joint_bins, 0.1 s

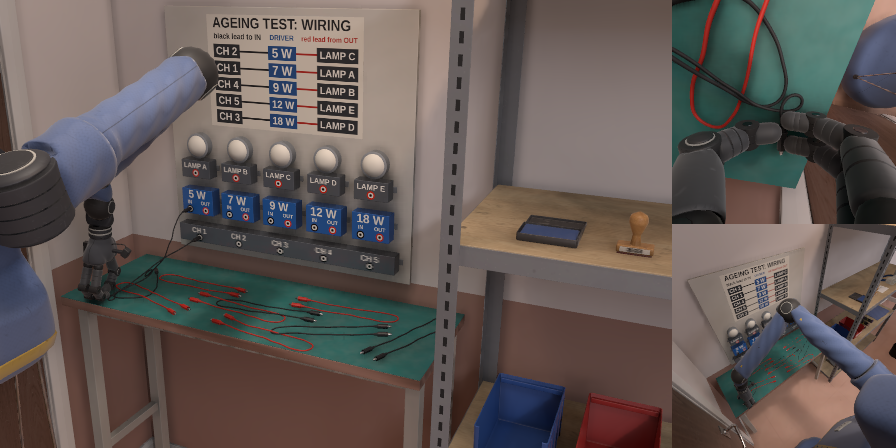R joints 107 -3 -128 101 -44 9 2, 643 189 4, -1 9 -100, -98 -18 0, 0, tips 0 -14 159, 15 6 160, -15 11 160. Torso joints 685. Base. Camera -707 -1167 817, 86 41 -32, 43 -90 0

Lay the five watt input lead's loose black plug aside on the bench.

128 128 128 128 128 128 128 0 128 122 130 128 135 130 128 134 130 128 128 128 128
